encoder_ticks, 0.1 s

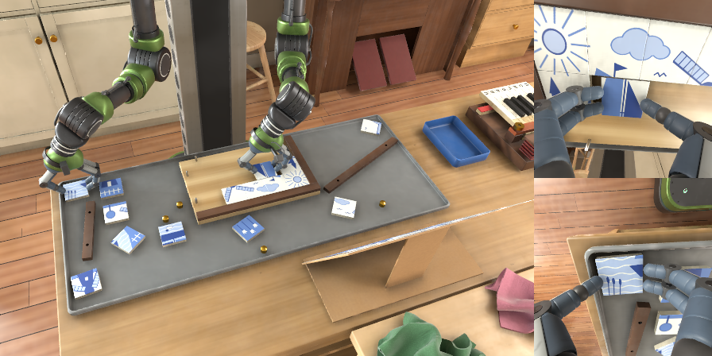R joints 36 -5 111 -30 -80 -130, 364 -495 775, 0 1 -100, -4 100 1, 50, tips 0 -34 131, 12 33 132, -12 33 132. L joints -22 6 101 37 -90 118, 467 -3 791, -1 0 -100, 0 -100 0, 45, tips 0 30 129, 12 -32 131, -12 -32 131. Torso joints 577. Base. Camera 1275 -333 1704, -63 26 -73, 35 94 4
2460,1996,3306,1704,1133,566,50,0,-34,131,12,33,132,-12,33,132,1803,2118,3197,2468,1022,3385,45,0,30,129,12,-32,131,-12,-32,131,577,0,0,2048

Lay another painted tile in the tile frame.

2460,1995,3298,1704,1139,571,32,0,-30,130,12,28,131,-12,29,131,1802,2121,3193,2465,1022,3386,30,0,25,127,12,-27,129,-12,-27,129,577,0,0,2048
